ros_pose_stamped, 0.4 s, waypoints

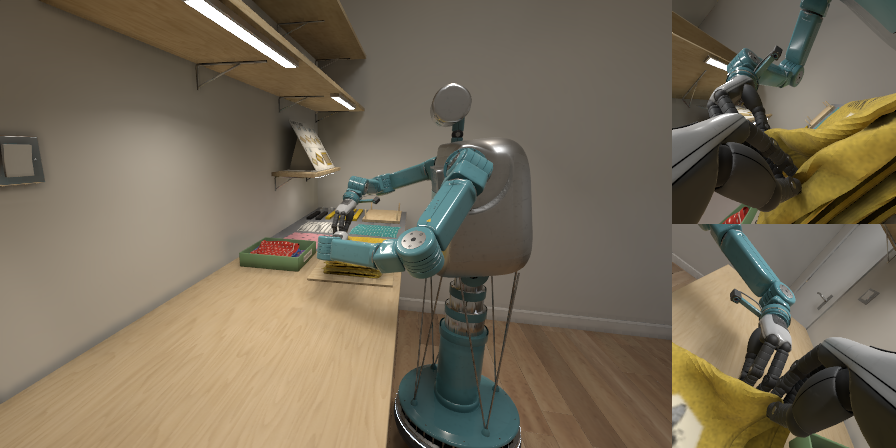R 458 71 918, 8 22 -97, 33 91 24, 0, tips 16 41 123, 21 56 124, 4 56 124. L 444 117 862, 4 -64 -77, -4 77 -64, 0, tips 16 -41 123, 21 -54 125, 4 -50 124. Base. Camera 245 1210 1220, 20 -96 -22, -98 -20 1
right_pose: {position: {x: 0.4579, y: 0.0706, z: 0.9178}, orientation: {x: 0.172, y: 0.978, z: 0.118, w: 0.019}}
right_gripper: {position: 0.0004}
right_thumb: {thumb_x: 0.0159, thumb_y: 0.0407, thumb_z: 0.1229}
right_index: {index_x: 0.0210, index_y: 0.0560, index_z: 0.1244}
right_middle: {middle_x: 0.0040, middle_y: 0.0561, middle_z: 0.1238}
left_pose: {position: {x: 0.4442, y: 0.1173, z: 0.8617}, orientation: {x: -0.026, y: 0.940, z: -0.341, w: 0.011}}
left_gripper: {position: 0.0000}
left_thumb: {thumb_x: 0.0162, thumb_y: -0.0410, thumb_z: 0.1233}
left_index: {index_x: 0.0212, index_y: -0.0545, index_z: 0.1252}
left_middle: {middle_x: 0.0039, middle_y: -0.0504, middle_z: 0.1237}
base: {forward: 0.0000, left: 0.0000, turn_left: 0.000}

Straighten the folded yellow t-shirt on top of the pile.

right_pose: {position: {x: 0.4569, y: 0.0692, z: 0.9190}, orientation: {x: 0.172, y: 0.978, z: 0.118, w: 0.019}}
right_gripper: {position: 0.0000}
right_thumb: {thumb_x: 0.0163, thumb_y: 0.0488, thumb_z: 0.1199}
right_index: {index_x: 0.0205, index_y: 0.0498, index_z: 0.1222}
right_middle: {middle_x: 0.0041, middle_y: 0.0545, middle_z: 0.1231}
left_pose: {position: {x: 0.4450, y: 0.1132, z: 0.8610}, orientation: {x: -0.026, y: 0.940, z: -0.341, w: 0.011}}
left_thumb: {thumb_x: 0.0169, thumb_y: -0.0505, thumb_z: 0.1202}
left_index: {index_x: 0.0204, index_y: -0.0453, index_z: 0.1214}
left_middle: {middle_x: 0.0041, middle_y: -0.0487, middle_z: 0.1229}
base: {forward: 0.0000, left: -0.0005, turn_left: 0.000}
